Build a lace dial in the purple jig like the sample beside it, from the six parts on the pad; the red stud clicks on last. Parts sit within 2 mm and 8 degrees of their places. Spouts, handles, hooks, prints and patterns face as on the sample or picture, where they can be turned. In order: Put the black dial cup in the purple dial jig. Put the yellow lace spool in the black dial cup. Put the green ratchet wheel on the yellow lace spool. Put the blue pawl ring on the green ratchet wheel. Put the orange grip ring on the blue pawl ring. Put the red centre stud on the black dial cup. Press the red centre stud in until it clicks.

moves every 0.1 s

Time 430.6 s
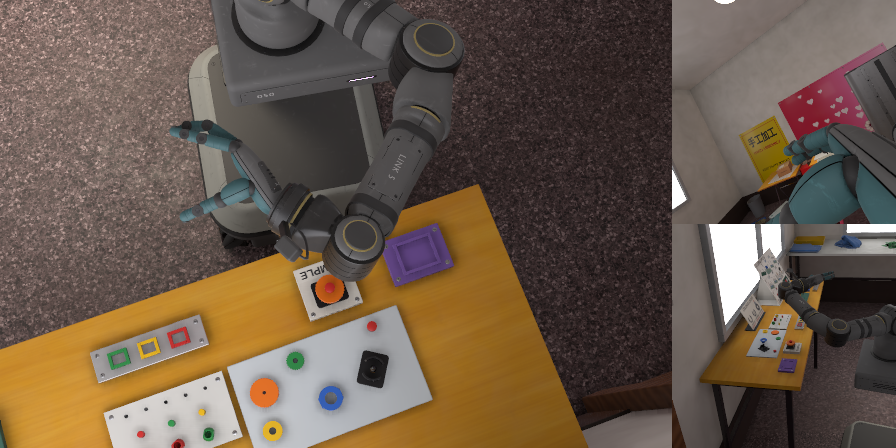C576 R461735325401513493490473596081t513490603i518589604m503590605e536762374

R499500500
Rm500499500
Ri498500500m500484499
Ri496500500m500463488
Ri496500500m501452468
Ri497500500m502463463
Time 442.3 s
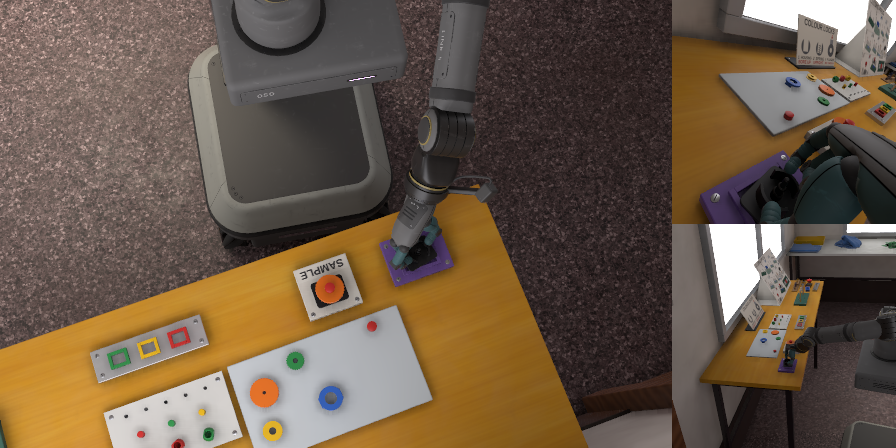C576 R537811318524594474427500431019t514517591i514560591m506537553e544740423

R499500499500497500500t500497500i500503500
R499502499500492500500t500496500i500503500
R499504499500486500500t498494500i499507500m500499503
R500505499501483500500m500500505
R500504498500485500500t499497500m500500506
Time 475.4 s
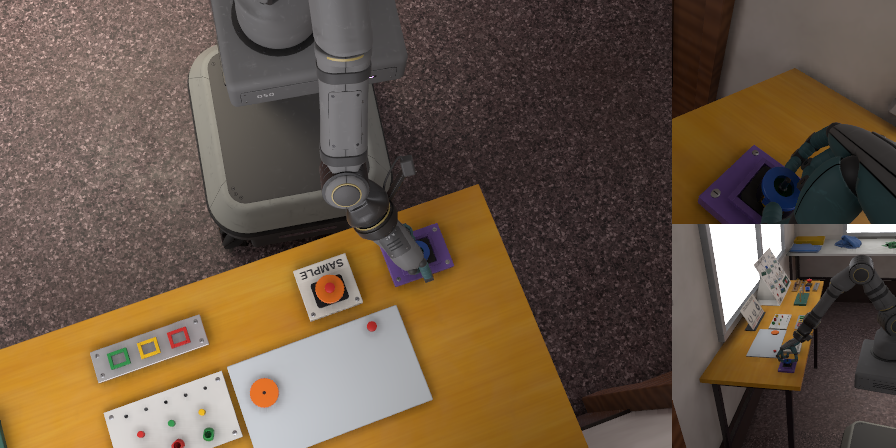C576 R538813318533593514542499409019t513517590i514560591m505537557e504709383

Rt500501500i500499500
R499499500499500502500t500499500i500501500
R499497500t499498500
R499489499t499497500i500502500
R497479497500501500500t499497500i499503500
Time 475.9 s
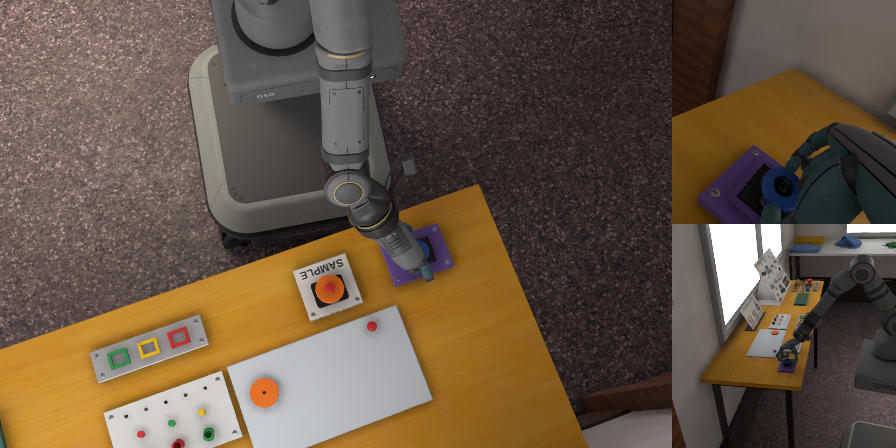C576 R537812318531594513542499409022t513515591i514562592m505537557e503709384

R488471489500504499500t499495500i499506500m500500501
R476467480500507499500t499495500i499507499m500500503
R462472467500509499500m500500504
R451479458501510499500t501498500i500502500m500500504
R443488452501510499500t501499500
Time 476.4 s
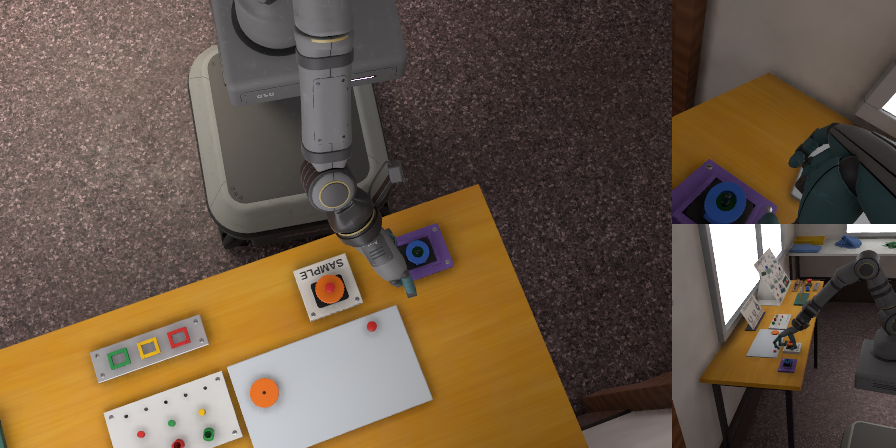C576 R529801310533594510535498406031t512510591i513569591m505537561e498706386

R440494449501510499500
R439498448500510500500
R439500448500510500500e497523464
R438500448500510500500
R439500448500510499500
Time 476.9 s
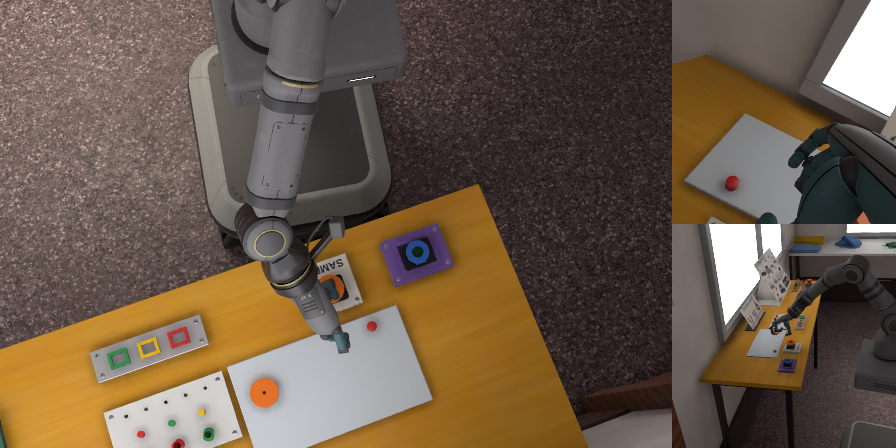C576 R506800290535593507522499402031t513509591i513569591m505537562e497713374

R439502448500510499500
R440505449500510499500
R445512453500510499500
R452519459500510499500
R465525470500510499500
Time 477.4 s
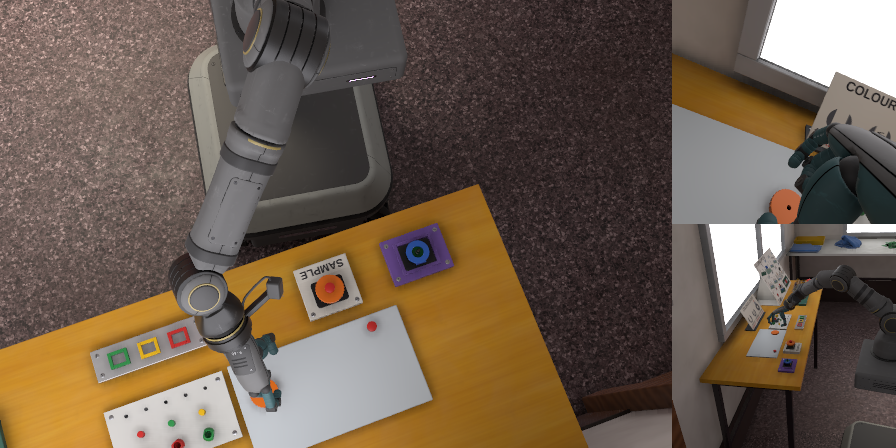C576 R483803271537593503509500400031t513509591i513569592m505537562e490726360

R478527481500509499500
R489521490499507500500
hold
R498505499499502500500
hold
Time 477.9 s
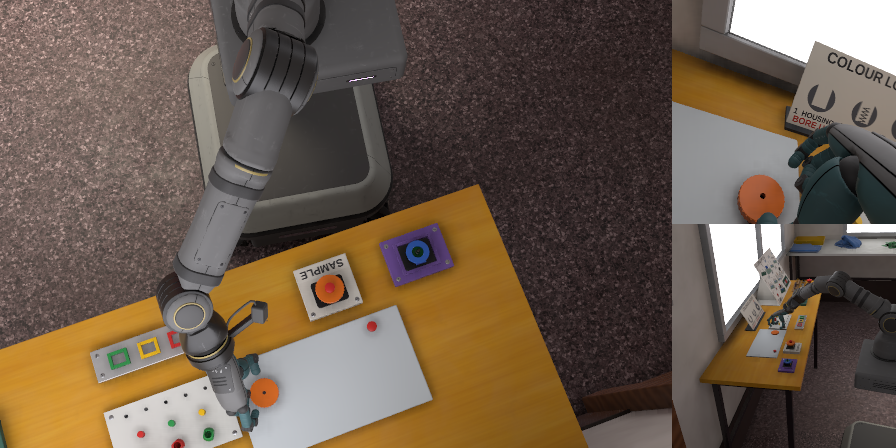C576 R478810266537593500501500400031t513509591i513569592m505537562e487733356

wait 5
R501499500
hold
hold
hold
hold
R503505500
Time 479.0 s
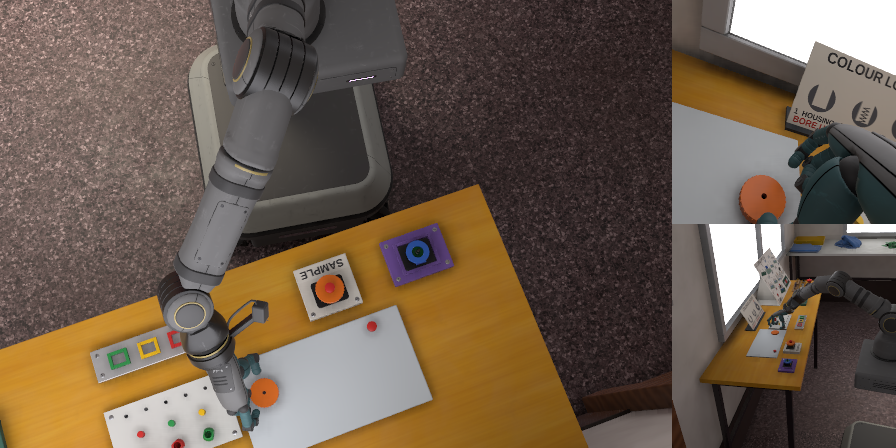C576 R478810267538593500501499400031t513509591i513569592m505537562e487732356

R505510500501500500500e506506498
R507515500
R506516500
R505514500
R503511500
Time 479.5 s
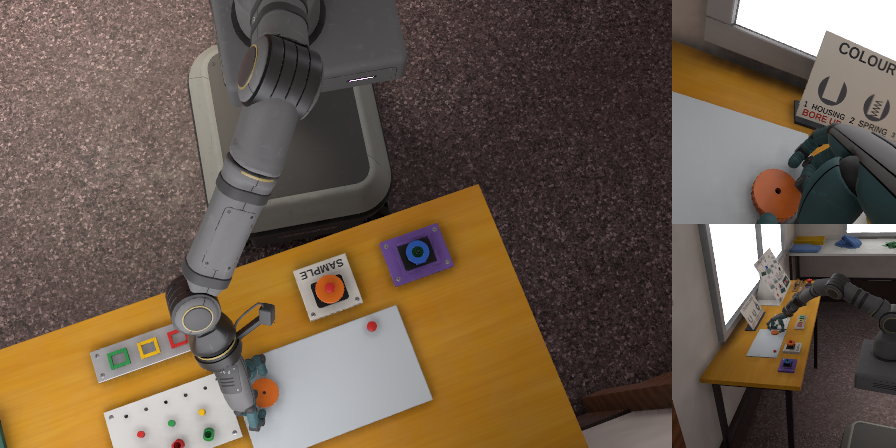C576 R480815267537593501501500400031t513509591i513569592m505537562e489735355

R501507500
hold
hold
hold
Rt500503500i500497500
Rt500505500i500495500
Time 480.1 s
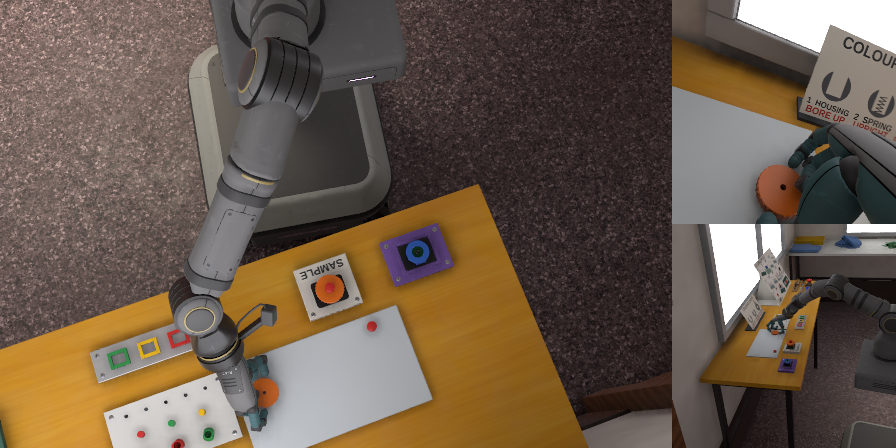C576 R480817267538593501500500400031t513509591i513569591m505537562e489736354

hold
Rt500505500i501495500
R500500500t500504500i501495500
Rt499500500i500499500
Rt500502499i500497499m500500498
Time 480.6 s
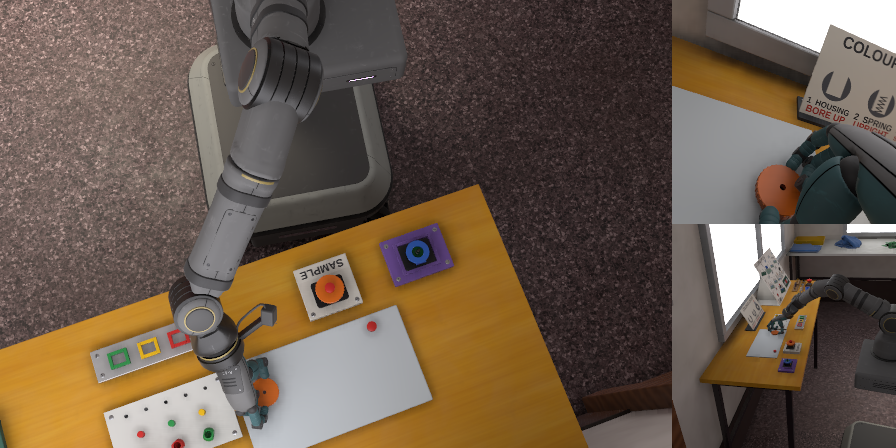C576 R480817267538593500500500400024t513514591i514564592m505537562e489736354

Ri500498499m500500497
R500499500
R500494500m500500497
R500487500i500497500
R503476502500501500500
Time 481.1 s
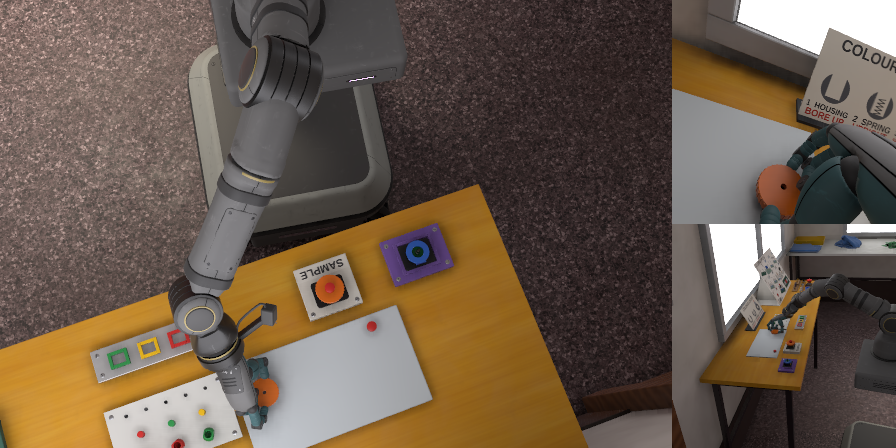C576 R480815267537593501501500400024t514514590i513564592m505537558e489735355

R507467507500502500500
R518462517500504500500
R529462527500504500500
R541470538500504500500
R549480545500504500500
